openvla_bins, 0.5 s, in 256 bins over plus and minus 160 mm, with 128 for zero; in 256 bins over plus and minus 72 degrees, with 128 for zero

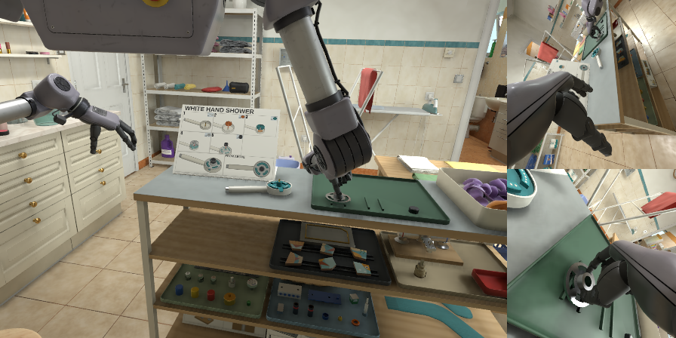R 294 81 1087, 30 90 33, 17 -39 91, 19, tips 15 23 124, 23 70 126, 5 44 74, -11 40 66, -27 38 59. L -440 -66 990, -2 79 62, -96 15 -23, 96, tips 15 12 123, 26 -105 124, 5 -106 125, -16 -106 122, -40 -102 103. Base. Camera 459, 3 -94 -33

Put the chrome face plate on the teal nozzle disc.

128 127 128 128 128 128 5 129 134 127 127 122 127 128 128 126 128 128 126 128 128 126 128 128 128 128 128 128 255 128 128 128 128 128 128 128 128 128 128 128 128 128 128 128 128 128 128
